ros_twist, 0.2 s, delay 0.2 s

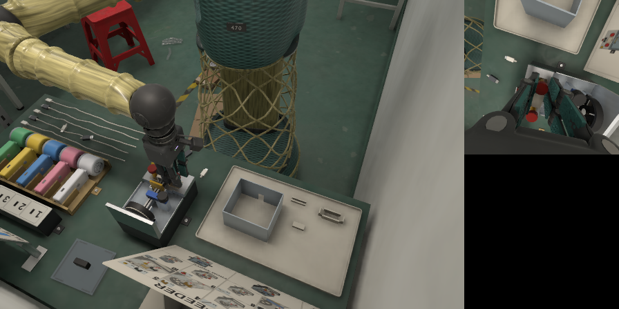R 708 -78 129, 0 0 -100, 97 -25 0, 21. Base. Camera 1140 167 815, -59 -13 -79, -17 98 -4

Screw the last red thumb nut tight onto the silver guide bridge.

twist: {linear: {x: 0.002, y: -0.002, z: -0.001}, angular: {x: 0.00, y: 0.00, z: -1.93}}
gripper: {position: 0.011}
cmd_vel: {linear: {x: 0.000, y: 0.000}, angular: {z: 0.00}}
